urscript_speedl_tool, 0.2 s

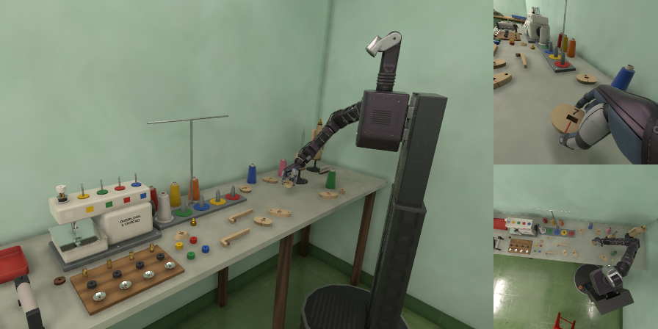R 245 570 1504, -7 87 -49, -99 -2 10, 28, tips 13 11 104, 14 67 106, 5 37 55, -8 34 49, -18 34 44. Base. Camera 625, 1 30 95, 100 -5 0

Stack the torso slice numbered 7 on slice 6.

speedl(in_tool([0.058, 0.009, -0.244, -0.46, -0.02, 0.80]), a=5)
rq_move(213)
set_thumb([0.000, 0.000, 0.000])
set_index([-0.005, -0.002, -0.004])
set_middle([0.000, 0.005, -0.008])
set_ring([0.000, 0.002, -0.007])
set_little([0.000, 0.000, 0.000])
set_base([0.000, 0.000, 0.00])
